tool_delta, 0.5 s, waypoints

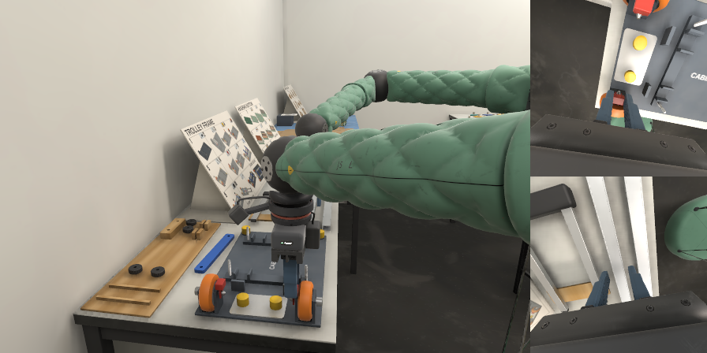R 120 376 986, 0 100 0, 98 0 -19, 34. L 33 351 532, 0 100 0, 18 0 98, 19. Base. Camera 1218, -1 29 96, 100 3 0

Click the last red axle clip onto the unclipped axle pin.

R501500522500500501500 L500500501500500501510 B500500500
